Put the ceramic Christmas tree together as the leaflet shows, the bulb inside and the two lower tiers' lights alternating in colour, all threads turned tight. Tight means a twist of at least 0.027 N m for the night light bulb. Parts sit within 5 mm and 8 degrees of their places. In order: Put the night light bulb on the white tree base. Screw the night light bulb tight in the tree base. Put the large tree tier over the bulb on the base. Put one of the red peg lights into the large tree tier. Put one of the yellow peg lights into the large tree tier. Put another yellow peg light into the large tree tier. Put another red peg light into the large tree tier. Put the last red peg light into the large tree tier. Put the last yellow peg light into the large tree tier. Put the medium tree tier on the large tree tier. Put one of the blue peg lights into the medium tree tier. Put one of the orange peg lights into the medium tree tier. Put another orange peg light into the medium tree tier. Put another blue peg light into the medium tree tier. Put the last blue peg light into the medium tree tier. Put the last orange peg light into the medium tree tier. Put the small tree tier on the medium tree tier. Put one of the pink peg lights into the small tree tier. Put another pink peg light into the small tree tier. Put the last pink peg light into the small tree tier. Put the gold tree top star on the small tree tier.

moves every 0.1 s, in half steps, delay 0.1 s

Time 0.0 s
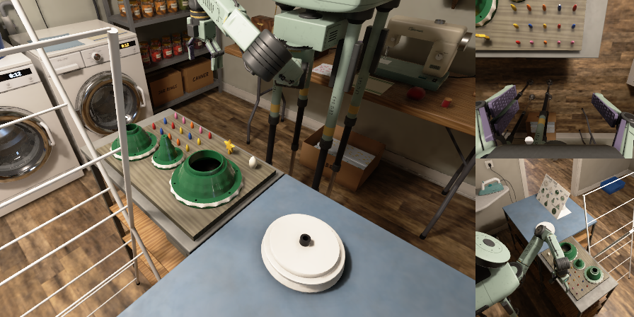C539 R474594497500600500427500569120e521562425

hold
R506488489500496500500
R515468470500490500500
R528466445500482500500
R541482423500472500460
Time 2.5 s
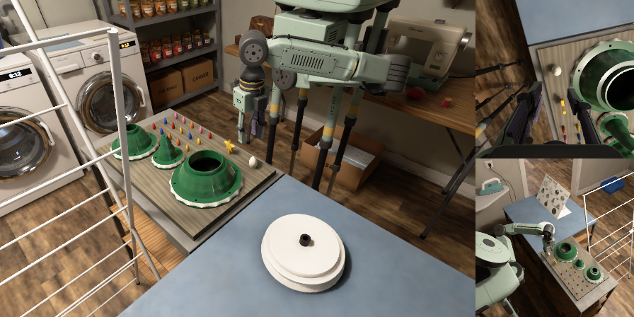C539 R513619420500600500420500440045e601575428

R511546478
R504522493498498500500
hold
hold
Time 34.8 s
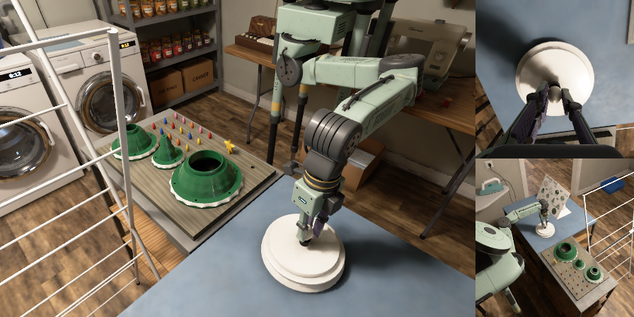C539 R541627345500600500414500449023e600570413

R498504500500614500500e503518497
R498504500500614500500
R498504500500616500500e501514496
R498504500502616502500
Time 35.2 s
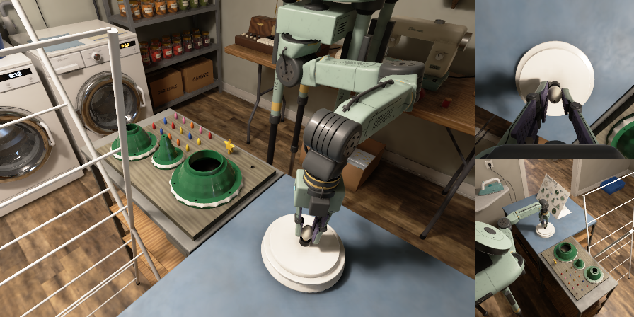C539 R541627345500600500403501526023e601573412

R498504500502616500500e500512498
R498502500500618500500
R498502500500616502500
R498502500500616502500e502512498
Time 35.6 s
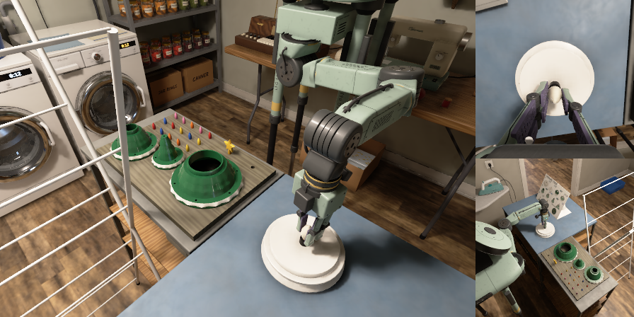C539 R541627345501600500452500588023e601576412

R498502500500616500500
R496502499500614500500
R496502499500616500500e500514498
R498502502500616502500
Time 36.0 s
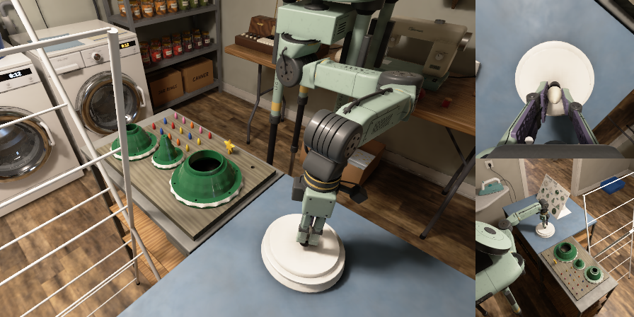C539 R541627345501600500530500595024e601579411

R498502500500618502500e500508498
R498502500502614500506
R498502502500616500500e498506498
R498502500500618500500
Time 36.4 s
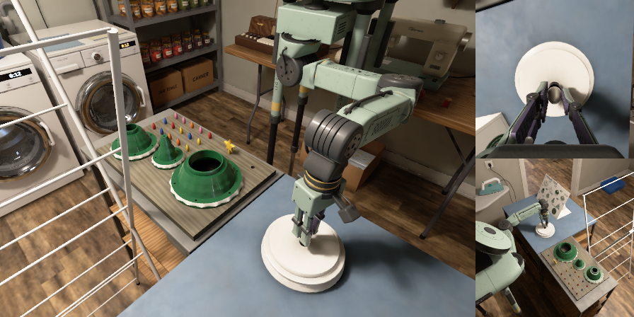C539 R541627345500600500589500545024e601581411

R498502500500618500500e498508498
R498502502500608500500
R498502500500570502500
hold
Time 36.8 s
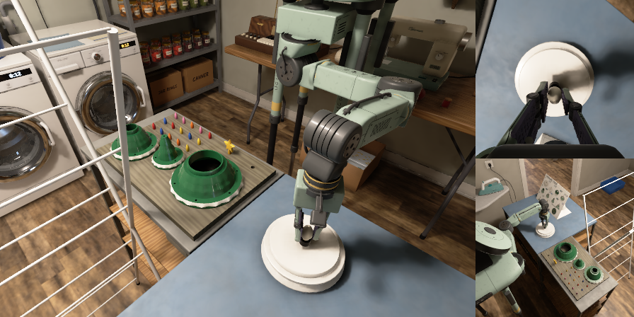C539 R541627345500600500595500470024e601582410

hold
R498500502500502500500
hold
R498500502500500500516
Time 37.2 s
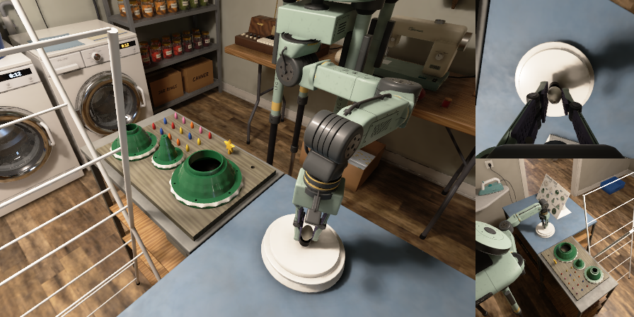C539 R541627345500600500593500464023e601583410

hold
hold
hold
hold
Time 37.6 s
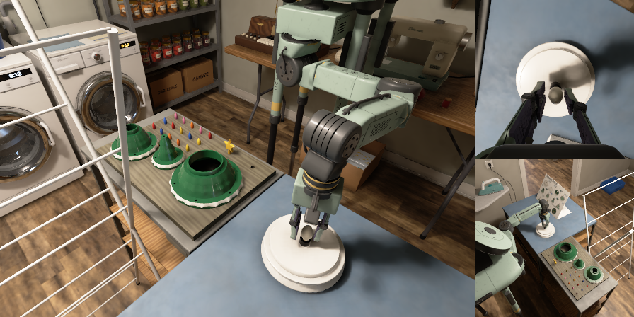C539 R541627345500600500593500464038e601583410

hold
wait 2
R500478500e498482502
R498456502e495468503
R490440510500498500500
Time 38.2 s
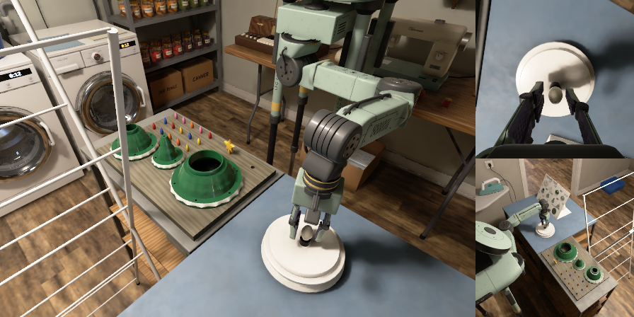C539 R541626345500600500593500464039e601582410

R475446523500494500500
R450454544500486500500e491452506
R428464566500478500540e490446508
R418474579500472500540e487456505
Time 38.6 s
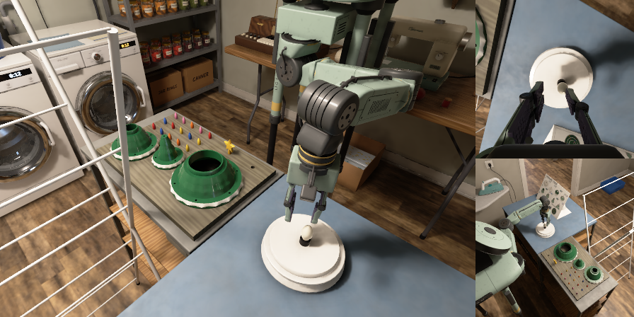C539 R535615350500600500595500469039e599574411

R415484580500468500540e480472498
R414490578502464500540e475478495
R411492581502460500540e467476491
R413496580502460502540e465476491
